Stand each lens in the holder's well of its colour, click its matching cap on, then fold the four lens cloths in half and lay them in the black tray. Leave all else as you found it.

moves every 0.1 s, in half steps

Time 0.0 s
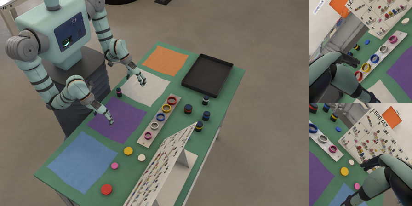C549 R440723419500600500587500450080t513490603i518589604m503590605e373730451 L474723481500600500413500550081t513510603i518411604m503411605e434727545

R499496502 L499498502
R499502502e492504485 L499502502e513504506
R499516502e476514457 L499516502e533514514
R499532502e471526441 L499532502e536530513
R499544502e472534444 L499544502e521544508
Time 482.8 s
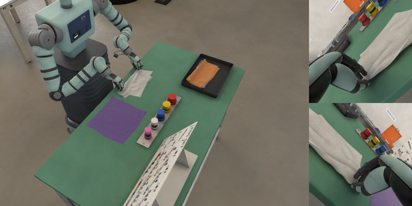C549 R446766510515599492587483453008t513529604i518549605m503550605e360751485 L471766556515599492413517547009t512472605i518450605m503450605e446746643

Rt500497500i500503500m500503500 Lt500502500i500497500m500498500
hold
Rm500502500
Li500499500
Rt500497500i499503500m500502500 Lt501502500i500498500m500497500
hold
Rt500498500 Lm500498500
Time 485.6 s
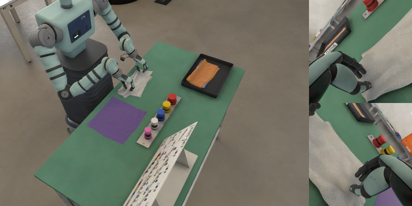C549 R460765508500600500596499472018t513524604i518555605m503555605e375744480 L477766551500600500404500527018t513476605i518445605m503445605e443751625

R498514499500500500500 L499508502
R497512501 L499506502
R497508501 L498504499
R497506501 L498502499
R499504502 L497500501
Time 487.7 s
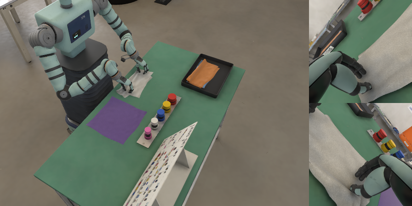C549 R458768508500600500594500465018t513524604i518555605m504556605e372746482 L479768549500600500406500535019t512478605i518446605m503446605e447749627

R490500502499512502500 L504500491500510500500i500498501
R488498501499512502500i501499500 L504500491498512499500e523486507
R487500500500512500500i500499500m500499500 L506500492498512499500t501498500i501496501
R488500503500512500500 L507500490500512500500
R488500503500512500500m499499500e497506512 L505500489500514500500i500496501
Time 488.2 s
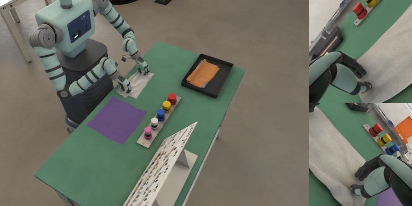C549 R455768508500600500589500455018t513524604i518554605m504555605e371749487 L481768547500600500411500545018t513477605i517447605m503446605e451746628

R488500503500514500500m499499500e497506512 L505500489500514500500
R488500503500514500500 L505500489500512500500i501496500
R488500503500512500500m500499500 L505500489500512500500
R488500503499512502500i500501500 L505500489500512500500i501496500
R488500503500512500500 L503500488500512500500i500497501
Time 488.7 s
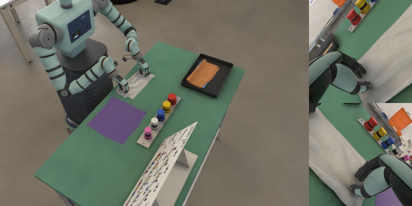C549 R452768509500600500583500444017t513524604i518554605m503555605e370752491 L482768544499600500417499555019t513476605i518444605m503446605e455743629

R488500503500512500500 L503500488501512498500
R490500502500510500500 L503500490499512497500
R492500503500510500500 L502500492498510499500t501499499
R492500503499508502500 L502500492500508500500i500498500
R492500503502506501500t500499501 L501500494500508500500
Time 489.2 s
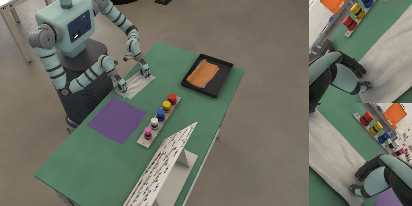C549 R450768509500600499577500437018t513524604i518555605m503554605e368754496 L483768541500600500422500563018t513475604i518445605m503446605e458741628

R493500501502506501500i500499500 L501500494500506500500i501498500
R493500501500506500500 L500498496500504500500t500500501
L500498496500504500500t499501500i500499500
Rt500498500 Lt500497499i500503499m500501500
Lt501492498i499506499m500503500
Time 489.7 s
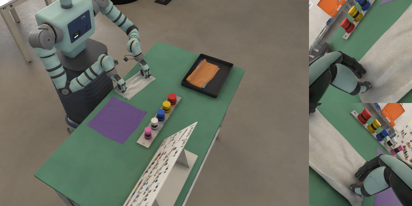C549 R449768509500600500575500434016t513525605i518554605m503554605e368754498 L483768540500600500425500566018t513476604i518445605m503446605e459741628

Rm500501500 Lm500503499
Rt499497500 Li500504499
L497498501m500501500
Lt499500500i501500500
Lt499502501i500498501m500500501
Lt499503501
